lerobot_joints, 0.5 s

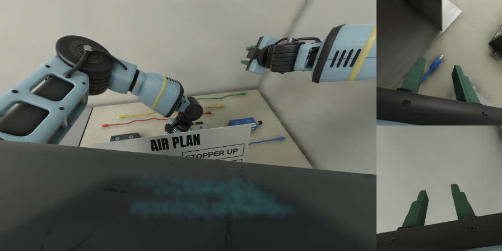R joints 124 37 -127 96 29 -32 22, 666 -188 301, 88 23 -42, -47 21 -86, 39. L joints 104 7 -127 92 116 -86 27, 319 117 64, -43 44 -78, 73 68 -2, 45. Torso joints 509. Base. Head 6 55. Camera 95 7 573, 56 6 -82, 10 -100 0
{"right_j1.pos": 123.5, "right_j2.pos": 37.3, "right_j3.pos": -127.0, "right_j4.pos": 96.4, "right_j5.pos": 28.6, "right_j6.pos": -31.7, "right_j7.pos": 22.5, "right_grip.pos": 36, "left_j1.pos": 103.8, "left_j2.pos": 6.6, "left_j3.pos": -127.1, "left_j4.pos": 91.6, "left_j5.pos": 115.8, "left_j6.pos": -86.1, "left_j7.pos": 27.0, "left_grip.pos": 41, "t1.pos": 509.3, "forward.pos": 0.0, "left.pos": 0.0, "turn_left.pos": 0.0, "pan.pos": 5.6, "tilt.pos": 55.4}

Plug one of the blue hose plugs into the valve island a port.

{"right_j1.pos": 123.5, "right_j2.pos": 37.3, "right_j3.pos": -127.0, "right_j4.pos": 96.3, "right_j5.pos": 28.5, "right_j6.pos": -31.7, "right_j7.pos": 22.5, "right_grip.pos": 36, "left_j1.pos": 96.4, "left_j2.pos": 6.4, "left_j3.pos": -127.4, "left_j4.pos": 88.4, "left_j5.pos": 110.3, "left_j6.pos": -86.3, "left_j7.pos": 27.7, "left_grip.pos": 38, "t1.pos": 509.8, "forward.pos": 0.0, "left.pos": 0.0, "turn_left.pos": 0.0, "pan.pos": 5.5, "tilt.pos": 55.4}
